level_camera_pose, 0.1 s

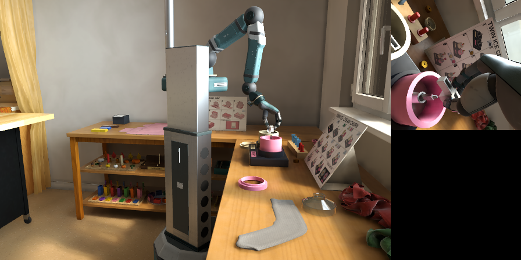R 389 283 1543, -4 93 -38, 99 -1 -13, 14, tips 15 33 124, 21 62 125, 4 62 125. Base. Camera 1224, 0 19 98, 100 1 0
R597571636496593462599499487014t500500500i500500500m500500500 B500500500

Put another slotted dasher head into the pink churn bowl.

R597575636496592462599499487000t501515495i500490497m500496498
